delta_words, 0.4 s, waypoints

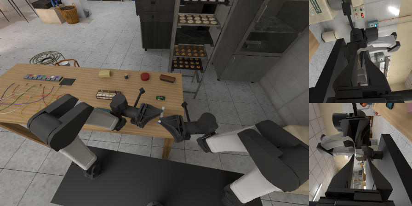R 33 490 266, -100 -3 -5, -2 100 -8, 26. L 28 472 305, 95 -1 -32, -4 -100 -9, 16. Camera 648, 0 80 60, 100 0 0

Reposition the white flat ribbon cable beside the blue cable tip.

R right 15 up 2 near 1 L left 10 up 1 away 2 tipnear 1 ccw 4
